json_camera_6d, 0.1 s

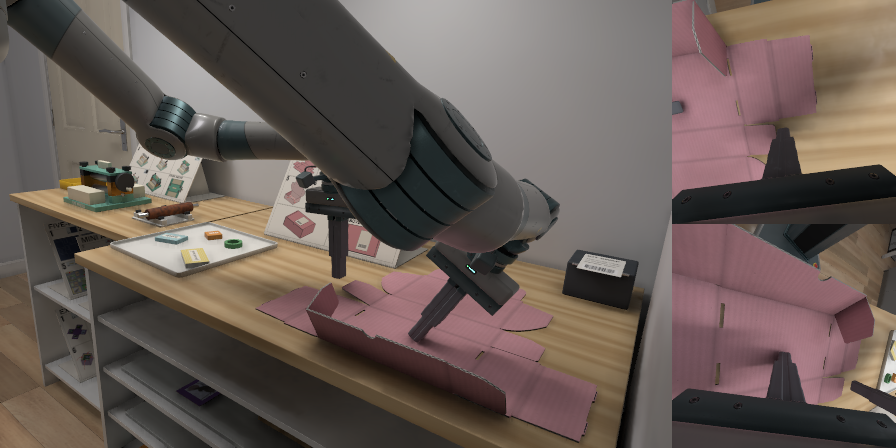R 136 176 743, -48 75 45, -67 -65 37, 0. L 6 95 917, 1 97 22, -81 -12 58, 0. Base. Camera 375, 4 -96 -26
{"right": {"position": [0.136, 0.176, 0.743], "rotation": [-0.569, 0.119, -0.814, -0.665, -0.648, 0.370], "gripper": 0.000}, "left": {"position": [0.006, 0.095, 0.917], "rotation": [-0.589, 0.188, -0.786, -0.808, -0.120, 0.577], "gripper": 0.000}, "base": [0.000, 0.000, 0.000]}

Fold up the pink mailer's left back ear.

{"right": {"position": [0.133, 0.182, 0.744], "rotation": [-0.568, 0.112, -0.815, -0.665, -0.647, 0.374], "gripper": 0.000}, "left": {"position": [0.004, 0.098, 0.920], "rotation": [-0.588, 0.187, -0.787, -0.808, -0.086, 0.583], "gripper": 0.000}, "base": [0.000, 0.000, 0.000]}
